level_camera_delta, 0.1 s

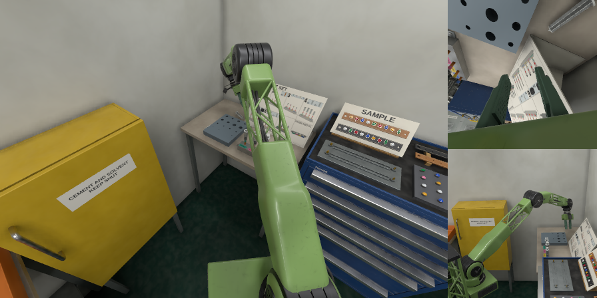R 129 598 1028, 40 88 -24, 5 24 97, 41. Base. Head -5 44. Camera 741, 0 69 72, 100 0 0

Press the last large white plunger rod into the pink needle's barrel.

R491515534515527504500 B500500500
